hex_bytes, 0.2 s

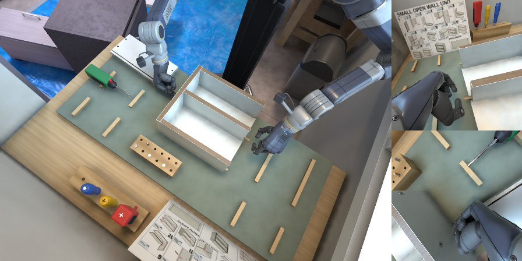R -23 769 441, 72 50 -48, -57 82 -1, 0, tips 21 44 80, 17 48 124, 6 43 74, -10 40 67, -22 39 60. L 266 751 249, -34 91 23, 39 -8 92, 8, tips 18 -31 106, 18 -64 108, 6 -44 74, -10 -40 66, -22 -39 60. Base. Camera 840, 7 93 35, 100 -7 0

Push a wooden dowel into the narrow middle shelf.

800800800800800800FFF8008008008008008008008008008008008008008008007C67EF77A78A8816F9E9F800800800800800800800800800800800800800800800800800800
